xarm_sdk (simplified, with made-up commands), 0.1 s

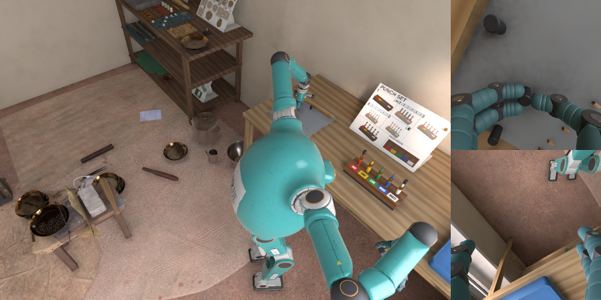R 277 -403 238, 0 0 -100, 0 100 0, 126, tips 0 -75 146, 12 74 147, -12 74 147. L 247 680 21, 3 7 -100, -40 -91 -7, 6, tips 0 14 130, 12 -10 131, -12 -10 132. Base. Camera -325 -768 1306, 5 66 -75, 100 -8 0
right.set_servo_cartesian([277.3, -402.7, 238.2, 179.9, -0.1, 179.9])
right.set_gripper_position(850)
right.move_thumb(0.0, -74.9, 145.6)
right.move_index(11.5, 73.6, 146.7)
right.move_middle(-11.5, 73.6, 146.7)
left.set_servo_cartesian([247.4, 680.1, 20.8, -175.9, 0.1, -23.7])
left.set_gripper_position(42)
left.move_thumb(0.0, 13.7, 130.0)
left.move_index(11.5, -9.7, 131.4)
left.move_middle(-11.5, -9.6, 131.6)
base.move(0.0, 0.0, 0.0)

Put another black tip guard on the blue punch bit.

left.set_servo_cartesian([247.4, 680.0, 20.6, -175.9, 0.1, -23.7])
left.set_gripper_position(17)
left.move_thumb(0.0, 10.7, 127.0)
left.move_index(11.5, -7.7, 128.4)
left.move_middle(-11.5, -7.6, 128.6)
